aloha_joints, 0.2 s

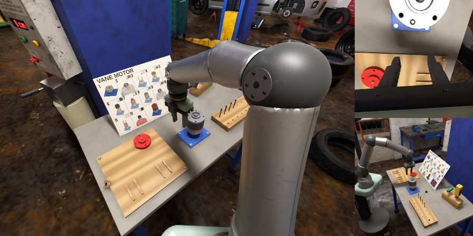R joints -1 21 25 102 -11 64 70, 485 161 149, -6 -5 -100, -64 -77 8, 45. Torso joints 489. Base. Head 2 45. Camera 14 153 645, 70 3 -71, 4 -100 0
[-0.013, 0.369, 0.433, 1.777, -0.198, 1.112, 1.213, 0.41, 0.489, 0.000, 0.000, 0.000, 0.038, 0.788]

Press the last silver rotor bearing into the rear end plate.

[-0.071, 0.376, 0.527, 1.834, -0.292, 1.102, 1.131, 0.41, 0.489, 0.000, 0.000, 0.000, 0.035, 0.789]
